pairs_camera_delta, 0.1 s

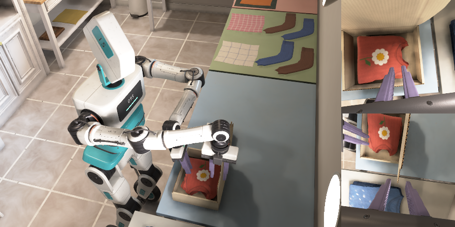R 190 244 1369, 7 72 70, 95 16 -26, 39. L 84 258 1605, 32 76 57, -23 64 -73, 19. Base. Camera 1452, -7 -72 -69

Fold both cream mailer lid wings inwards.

R: position x=+0 y=+0 z=+0 | L: position x=+5 y=-34 z=+6 rotation rx=-1.0 ry=-2.5 rz=+0.5 grip=+3 | base forward=+0 left=+0 turn_left=+0.0
